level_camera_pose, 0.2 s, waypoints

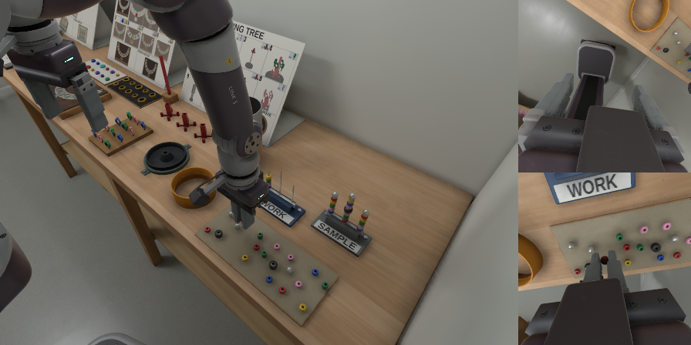R -36 526 397, 1 100 0, 75 0 -67, 13. L -321 299 448, 0 100 0, 93 0 -37, 94. Base. Camera 592, -1 70 71, 100 1 0
R491631349501600500575500433013 L420575362500600500593500463094 B500500500

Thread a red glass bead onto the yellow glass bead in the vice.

R493622357500600500575500433010
